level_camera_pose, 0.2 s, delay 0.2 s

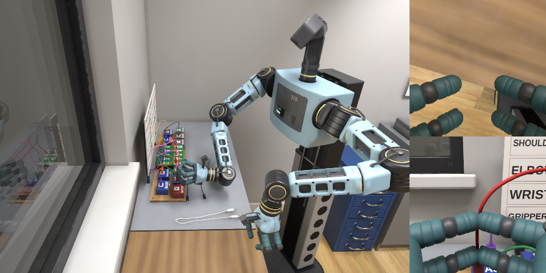R -96 725 1011, -99 -13 -6, -6 -1 100, 0, tips 19 -4 109, 19 6 109, -19 6 108, -19 -6 108. L 191 720 638, -11 99 -4, -36 0 93, 27, tips 19 22 109, 19 -21 109, -19 -22 109, -19 21 109. Base. Camera 854, 2 48 88, 100 -4 0
R476681503401487494494499600000t500500500i500500500m500500500r500500500 L548680410489599496464500593027t500500500i500500500m500500500r500500500 B500500500

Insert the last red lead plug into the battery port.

R475685502401488494494500600001t500512490i500483484m500485486r500515486 Lt500501500m500499500
